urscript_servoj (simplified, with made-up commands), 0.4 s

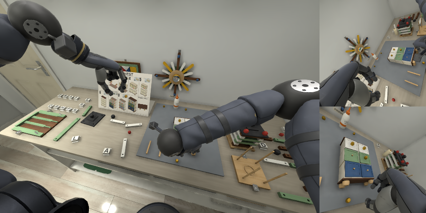R joints 102 7 -109 124 77 -104 149, 373 -40 121, -5 -9 -99, 82 -57 1, 14, tips 15 26 124, 15 67 125, 6 44 74, -10 40 66, -21 39 60. L joints 149 72 -117 121 112 -71 14, 421 250 366, 0 0 -100, -82 58 0, 23, tips 15 -27 124, 24 -66 126, 7 -66 125, -10 -40 66, -21 -40 59. Torso joints 702. Base. Head 13 42. Camera 132 19 581, 73 17 -66, 22 -98 0
right: servoj([1.7866, 0.1188, -1.8993, 2.1699, 1.3381, -1.8234, 2.5988])
right: rq_move(217)
right: set_thumb([0.015, 0.026, 0.124])
right: set_index([0.015, 0.067, 0.125])
right: set_middle([0.006, 0.044, 0.074])
right: set_ring([-0.010, 0.040, 0.066])
right: set_little([-0.021, 0.039, 0.060])
left: servoj([2.6039, 1.2527, -2.0382, 2.1051, 1.9479, -1.2394, 0.2483])
left: rq_move(193)
left: set_thumb([0.015, -0.027, 0.124])
left: set_index([0.024, -0.066, 0.126])
left: set_middle([0.007, -0.066, 0.125])
left: set_ring([-0.010, -0.040, 0.066])
left: set_little([-0.021, -0.040, 0.059])
set_torso([0.702])
set_base([0.000, 0.000, 0.0000])
set_head([0.2230, 0.7257])

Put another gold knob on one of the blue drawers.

right: servoj([1.6851, 0.0879, -1.9773, 2.1951, 1.1198, -1.7538, 2.6458])
right: rq_move(216)
right: set_index([0.015, 0.068, 0.126])
right: set_middle([0.006, 0.044, 0.073])
right: set_ring([-0.010, 0.040, 0.065])
right: set_little([-0.022, 0.039, 0.059])
left: servoj([2.5999, 1.2577, -2.0423, 2.1137, 1.9398, -1.2329, 0.2509])
left: rq_move(194)
set_torso([0.705])
